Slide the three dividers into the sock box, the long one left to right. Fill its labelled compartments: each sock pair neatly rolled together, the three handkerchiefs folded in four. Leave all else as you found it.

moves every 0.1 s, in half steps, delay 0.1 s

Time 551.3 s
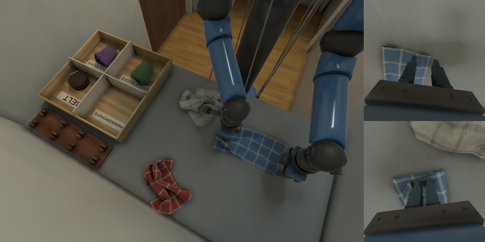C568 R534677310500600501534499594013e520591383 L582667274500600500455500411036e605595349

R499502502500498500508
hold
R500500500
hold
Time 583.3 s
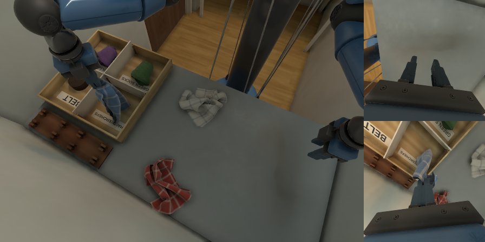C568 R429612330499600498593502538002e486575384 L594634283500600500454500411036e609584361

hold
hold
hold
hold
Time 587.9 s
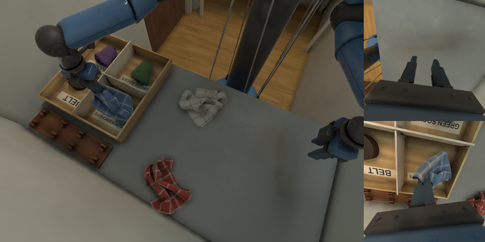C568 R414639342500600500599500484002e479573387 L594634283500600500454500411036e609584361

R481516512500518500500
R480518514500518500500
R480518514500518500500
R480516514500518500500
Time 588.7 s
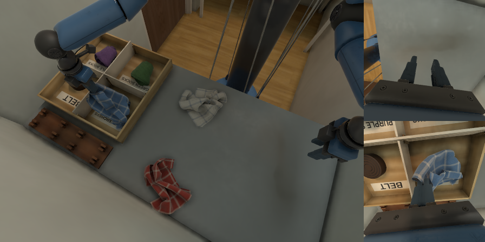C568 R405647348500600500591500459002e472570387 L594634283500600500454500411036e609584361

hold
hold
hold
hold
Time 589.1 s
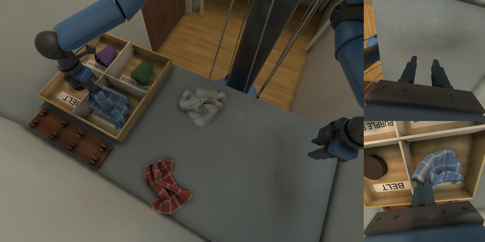C568 R405647348500600501591500459002e472570387 L594634283500600500454500411036e609584361

hold
hold
hold
R505474499498502499500
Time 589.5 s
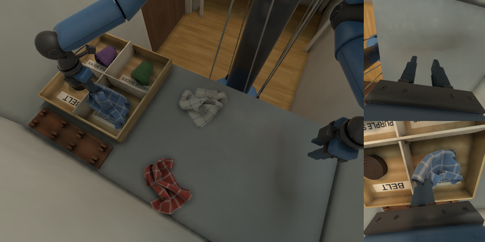C568 R405647348500600501591500459002e472570387 L594634283500600500454500411036e609584361

R512448495
R516438493
R518440492
R517442491
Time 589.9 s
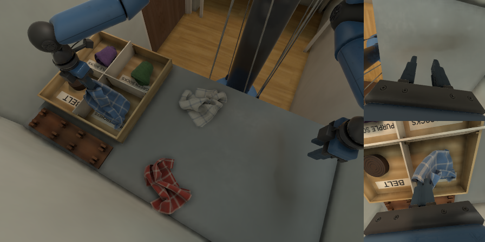C568 R408637347500600500591500458002e476572388 L594634283500600500454500411036e609584361

R518444489
R518446489500500500500
R519446490
R519444490496500502500
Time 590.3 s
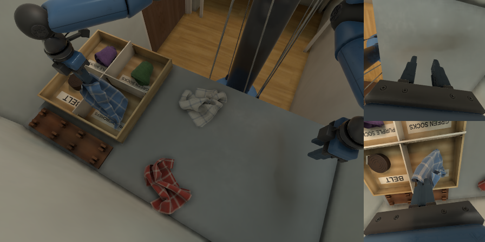C568 R412624344500600500591500458002e479573388 L594634283500600500454500411036e609584361

R520442489491500504500
R521442487490500506500
R521442487490500506500
R523446488488500505500
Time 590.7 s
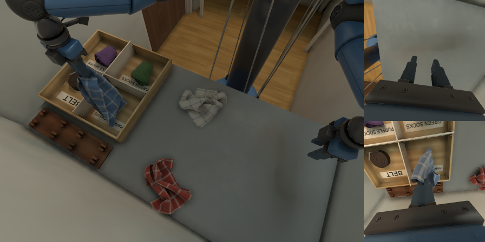C568 R416611342496600493591501458002e482575389 L594634283500600500454500411036e609584361

R526452487488500505500
R528462484490500506500
R531472483490500506500
R537482480494500503500
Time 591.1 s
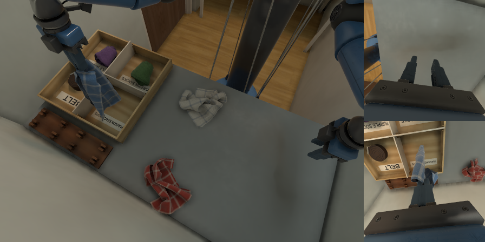C568 R422602338492598485591501458002e486577391 L594634283500600500454500411036e609584361

R544488477496498502500
R553492473
R559494470497498501500
R564494465497496501500
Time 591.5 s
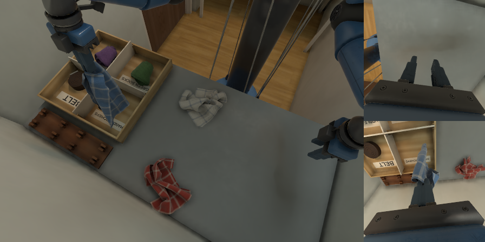C568 R432599333490598482591502459002e492579391 L594634283500600500454500411036e609584361

R568494463497496501500
R570494462497498501500
R573498461497498501500
R571498460499498502500
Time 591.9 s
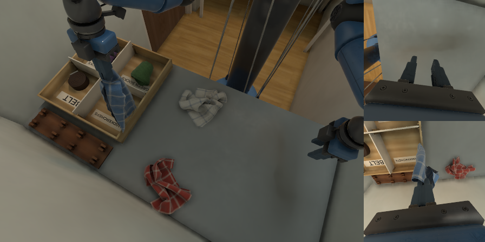C568 R448598325489597480592503461002e499580391 L594634283500600500454500411036e609584361

R569498461499496502500
R569500461500496500500
R570502462501496498500
R573502461504496498500
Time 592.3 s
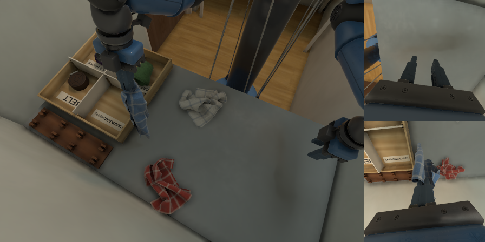C568 R463598316488597480593504463002e503581389 L594634283500600500454500411036e609584361

R573502461504496498500
R574504460504494498500
R575506458504494498500
R575506458504496498500
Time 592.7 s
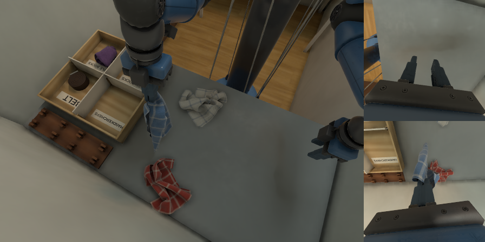C568 R480599307490598483594504467002e507579384 L594634283500600500454500411036e609584361

R577508459504496498500
R574508460504496498500
R573508461504496498500
R570506462504494498500
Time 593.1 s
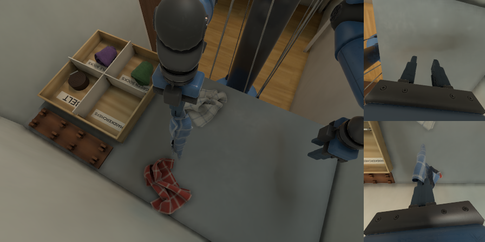C568 R496601298492599486595504470002e511577377 L594634283500600500454500411036e609584361

R568508463504494498500
R564508465504496498500
R560508468504496498500
R556506470502496497500
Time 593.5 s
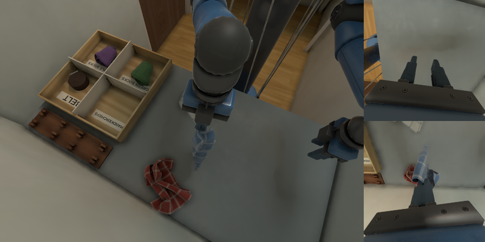C568 R511603290493599489596503473002e515574370 L594634283500600500454500411036e609584361

R554506471
R554506471499496497500
R554506471
R553508473499498497500
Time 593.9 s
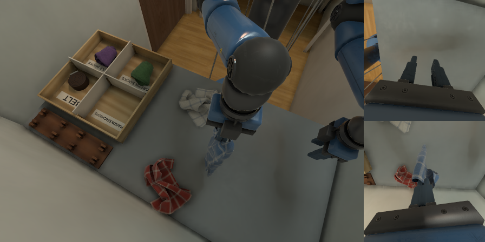C568 R523605284495599489597502476002e519571365 L594634283500600500454500411036e609584361

R550508473499498497500
R550506473499496497500
R547508474
R546508476499498497500
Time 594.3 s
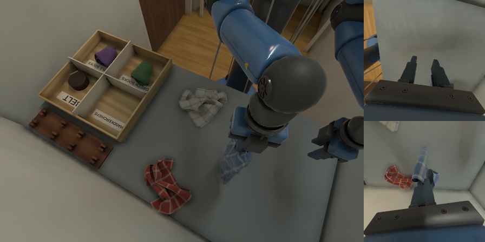C568 R534606278497599489598500478002e524567359 L594634283500600500454500411036e609584361

R545508478500496496500
R544508477
R542508476499498497500
R542508480499498497500
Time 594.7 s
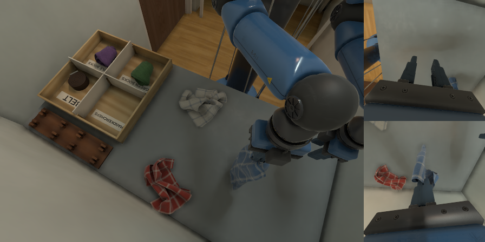C568 R544609272499599490598499480002e528563354 L594634283500600500454500411036e609584361

R539508481499496497500
R537508480499496497500
R536508482
R532508484499498497500
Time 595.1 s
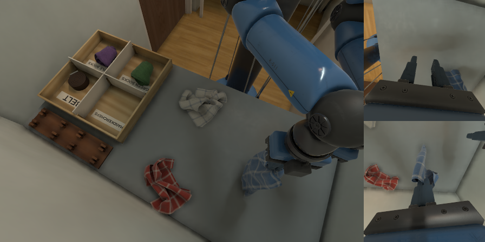C568 R553611268501599490598497482002e531558350 L594634283500600500454500411036e609584361

R529510487
R517506491501498498500
R506500497
hold
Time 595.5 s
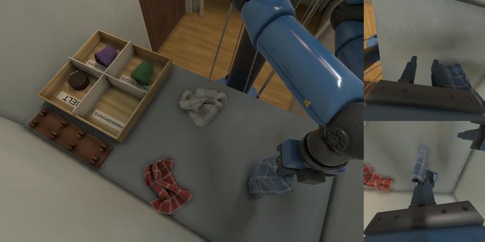C568 R558612265502600490598496483002e533555347 L594634283500600500454500411036e609584361

hold
hold
hold
hold
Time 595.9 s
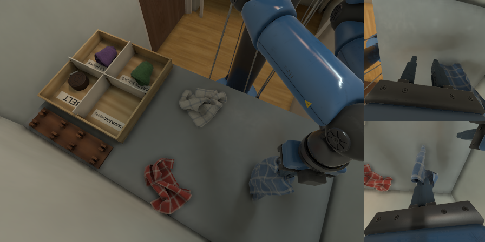C568 R558612265503600490598496483002e533555347 L594634283500600500454500411036e609584361

hold
hold
hold
hold
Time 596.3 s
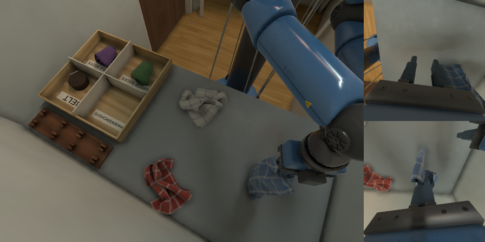C568 R558612265503600490598496483002e533555347 L594634283500600500454500411036e609584361

hold
hold
hold
hold
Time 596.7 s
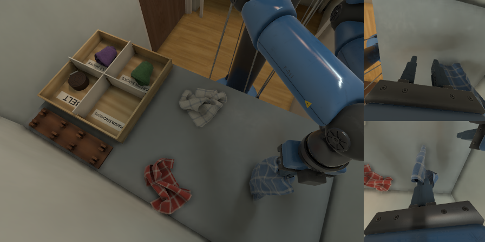C568 R558612265503600490598496483002e533555347 L594634283500600500454500411036e609584361

hold
hold
R502500497499512497500
R504502493499524497500
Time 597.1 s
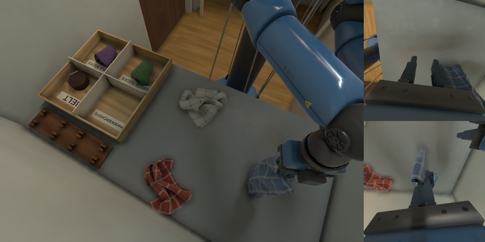C568 R558612265503599490598496482002e533555347 L594634283500600500454500411036e609584361

R502502492500526496500
R502502492500526496500
R501502494500528496500
R503502495499528497500
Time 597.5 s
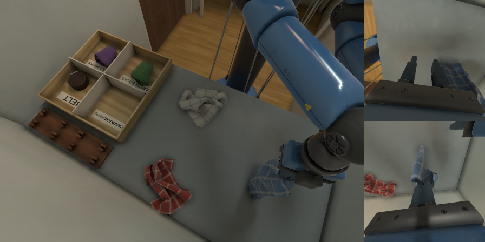C568 R558613263504599490592493462002e534553346 L594634283500600500454500411036e609584361

R502504497499528497500
R501504498500528496500
R500504500500526496500
R500504500501524498500
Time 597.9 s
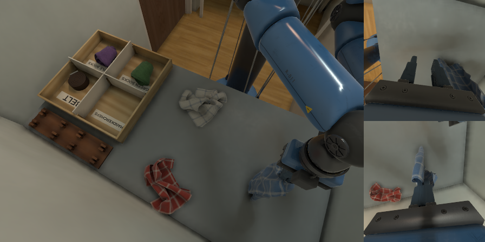C568 R559614263504599489582490444002e534553346 L594634283500600500454500411036e609584361

R500504500501522498500
R500502500501522498500
R499504502502522497500
R502506501502522497500
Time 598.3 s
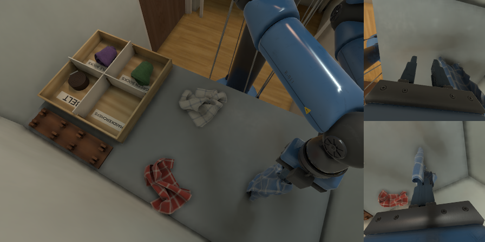C568 R559615263504599489571490430002e534553345 L594634283500600500454500411036e609584361

R500506500501522498500
R499506502501522498500
R497508505501516498500
R493512512503508499500
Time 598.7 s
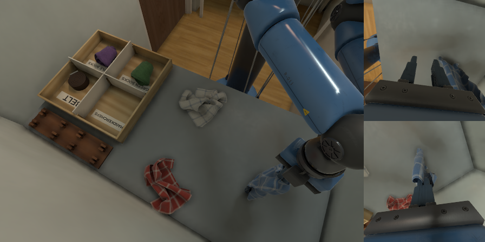C568 R559616263504599490558489419002e534553346 L594634283500600500454500411036e609584361

R489514519503504502500
R486516524503504502500
R486518529504504500500
R485520530504504500500
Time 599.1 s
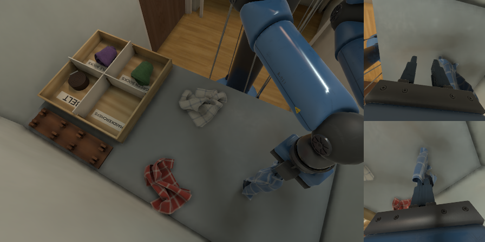C568 R556620267503600492555492417002e532557349 L594634283500600500454500411036e609584361

R483522529504504500500
R483524529503502502500
R483526529503502502500
R482530531
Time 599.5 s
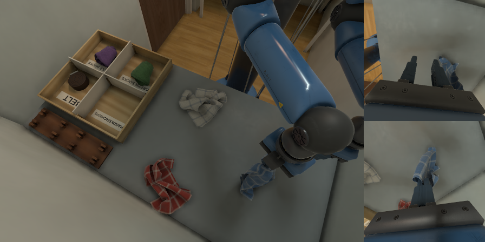C568 R552625274502600495553495416002e530562354 L594634283500600500454500411036e609584361

R481532533502502501500
R482534536503502502500
R481534533
R481536533502502501500
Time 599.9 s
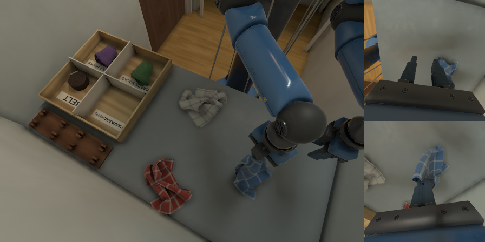C568 R548632281501600497552497415002e527568361 L594634283500600500454500411036e609584361

R480538535502502501500
R480538535503502502500
R481536533
R481536533502502501500
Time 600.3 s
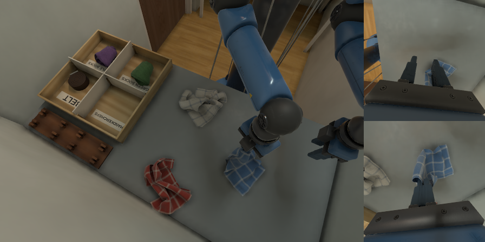C568 R544641288500600499551499414002e525572367 L594634283500600500454500411036e609584361

R481536533
R482536531
R483536529
R483536529
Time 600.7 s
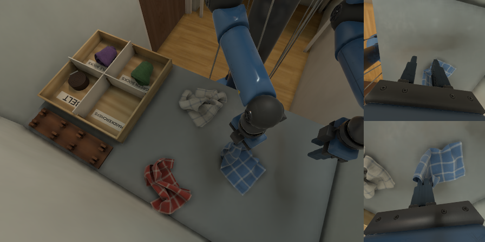C568 R540649295500600499551500414002e523575373 L594634283500600500454500411036e609584361

R483536529
R483536529
R484536528
R484536528
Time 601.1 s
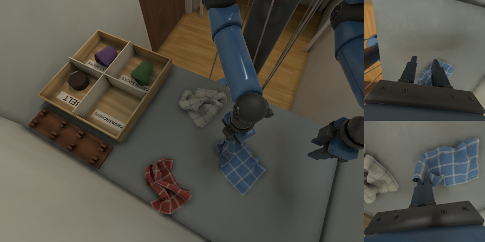C568 R536657302500600499551500414002e521578378 L594634283500600500454500411036e609584361

R483538529
R483538529
R483538529
R484538528
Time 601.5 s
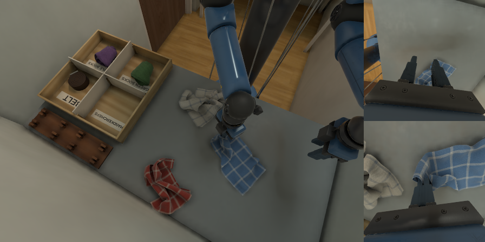C568 R532665308500600499551500414002e519579383 L594634283500600500454500411036e609584361

R485538526
R485536526
R491520516
R497506505
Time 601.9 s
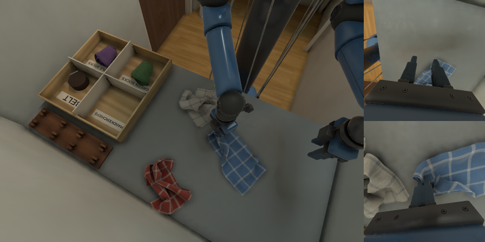C568 R529673314500600499551500414002e518580385 L594634283500600500454500411036e609584361

hold
hold
R498502503500500500511
R497504505500500500524
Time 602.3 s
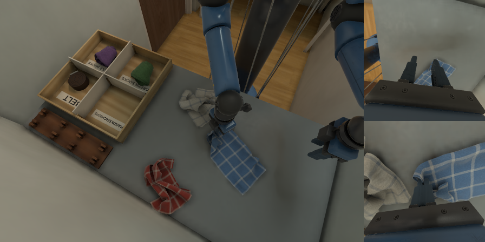C568 R529674314500600499551499414002e518580385 L594634283500600500454500411036e609584361

R494504510
R495502513500500500518
R496500511
R496498507500500500504
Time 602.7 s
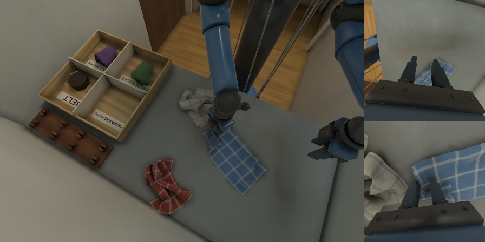C568 R528675316500600499551500414029e518581388 L594634283500600500454500411036e609584361

R496498507
R496496507
R496480507
R496462507
